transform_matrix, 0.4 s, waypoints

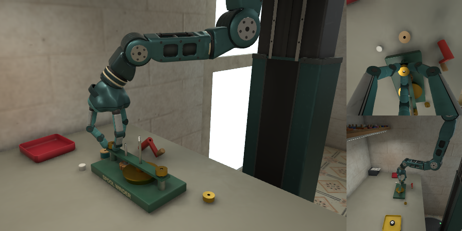R 433 -109 72, 0 0 -100, -88 48 0, 19, tips 0 -18 152, 15 9 152, -15 9 152. Base. Camera 628 484 340, -51 -80 -31, -84 54 0
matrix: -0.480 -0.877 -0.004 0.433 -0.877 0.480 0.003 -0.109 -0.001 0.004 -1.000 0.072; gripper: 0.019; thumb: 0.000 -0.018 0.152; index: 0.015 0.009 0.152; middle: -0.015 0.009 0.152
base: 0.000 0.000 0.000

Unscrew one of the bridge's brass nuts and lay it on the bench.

matrix: -0.428 -0.904 -0.001 0.434 -0.904 0.428 -0.001 -0.108 0.001 0.001 -1.000 0.073; gripper: 0.004; thumb: 0.000 -0.011 0.149; index: 0.007 0.004 0.148; middle: -0.007 0.004 0.148
